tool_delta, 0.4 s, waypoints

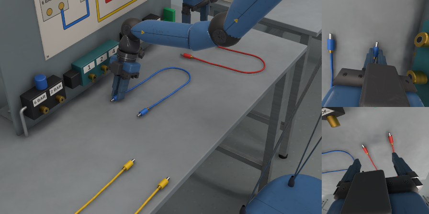R 113 834 1562, 0 100 0, 65 0 76, 94. L -154 939 1277, -25 93 -28, -75 0 66, 14. Base. Camera 955, -1 61 79, 100 1 0

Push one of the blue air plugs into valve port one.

R500500500 L516498486499500504486 B500500500
